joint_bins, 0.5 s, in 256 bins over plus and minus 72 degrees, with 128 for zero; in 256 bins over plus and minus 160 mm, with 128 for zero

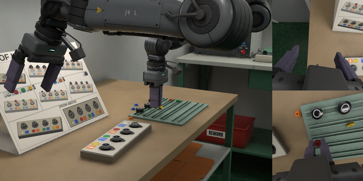R joints -19 20 -8 102 -57 -70 71, 257 -239 59, 1 1 -100, 0 -100 -1, 17. L joints -34 13 0 133 0 -74 0, 326 294 227, 42 11 -90, -12 -98 -18, 94. Torso joints 692. Base. Camera -308 916 430, 47 -85 -24, -87 -49 0

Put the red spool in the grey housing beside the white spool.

136 123 98 130 147 114 135 0 128 128 128 128 128 128 128 255 128 128 128 128
